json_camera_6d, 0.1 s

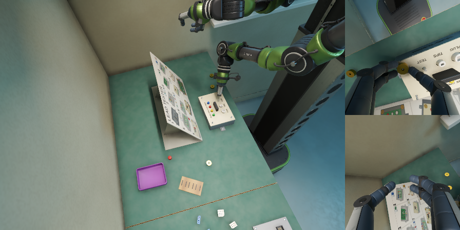R 69 -388 852, -31 -5 95, 93 20 32, 29, tips 0 -23 145, 12 23 147, -12 22 147. L 254 -126 1062, 8 52 85, -24 84 -49, 21, tips 0 21 144, 12 -17 145, -12 -17 145. Base. Camera 926, -9 -52 -85
{"right": {"position": [0.069, -0.388, 0.852], "rotation": [0.202, -0.979, 0.017, 0.928, 0.197, 0.316], "gripper": 0.029, "thumb": [0.000, -0.023, 0.145], "index": [0.012, 0.023, 0.147], "middle": [-0.012, 0.022, 0.147]}, "left": {"position": [0.254, -0.126, 1.062], "rotation": [0.969, 0.162, -0.189, -0.236, 0.841, -0.486], "gripper": 0.021, "thumb": [0.000, 0.021, 0.144], "index": [0.012, -0.017, 0.145], "middle": [-0.012, -0.017, 0.145]}, "base": [0.000, 0.000, 0.000]}

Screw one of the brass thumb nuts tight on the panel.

{"right": {"position": [0.069, -0.388, 0.852], "rotation": [0.202, -0.979, 0.016, 0.928, 0.197, 0.316], "gripper": 0.029, "thumb": [0.000, -0.023, 0.145], "index": [0.012, 0.023, 0.147], "middle": [-0.012, 0.023, 0.147]}, "left": {"position": [0.254, -0.127, 1.062], "rotation": [0.918, -0.375, 0.130, 0.386, 0.767, -0.513], "gripper": 0.020, "thumb": [0.000, 0.019, 0.144], "index": [0.012, -0.017, 0.145], "middle": [-0.012, -0.016, 0.145]}, "base": [0.000, 0.000, 0.000]}
